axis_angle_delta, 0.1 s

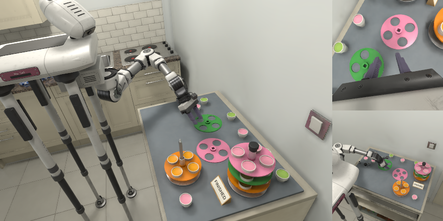R 660 -202 120, 34 -42 -84, -77 -64 1, 44. Base. Camera 372 -1018 808, 12 81 -58, 97 -23 -11

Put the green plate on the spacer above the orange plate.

position: 3.9 3.4 -1.8; rotation: 0.54 -0.63 0.56 0.2
base: 0.0 0.0 0.0
